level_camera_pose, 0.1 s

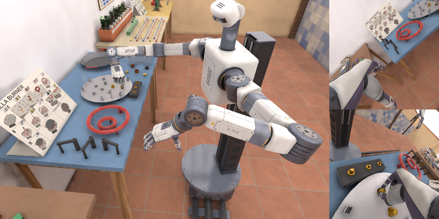R -297 771 1229, 0 100 0, 41 0 -91, 3, tips 17 35 124, 16 61 125, 7 45 69, -10 42 62, -21 41 56. L -7 597 526, 0 100 0, 98 0 -20, 96, tips 15 12 123, 21 -106 124, 4 -106 125, -13 -107 122, -28 -104 102. Base. Camera 819, 0 63 78, 100 1 0
R426693557500600500541500409003t500500500i500500500m500500500r500500500l500500500 L498649381500600500598500480096t500500500i500500500m500500500r500500500l500500500 B500500500

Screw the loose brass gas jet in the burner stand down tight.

R426693557500600500541500409010t498495500i499505500
